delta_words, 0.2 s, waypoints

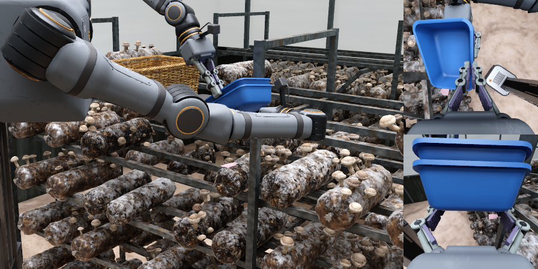R 108 293 1309, -63 4 78, 78 10 62, 100. L 44 237 1309, 44 80 -41, -72 4 -69, 2. Camera 1539, 0 26 97, 100 -1 0

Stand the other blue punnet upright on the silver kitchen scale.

R right 0 tipaway 0 close 1 L left 5 up 12 away 5 tipaway 0 close 2
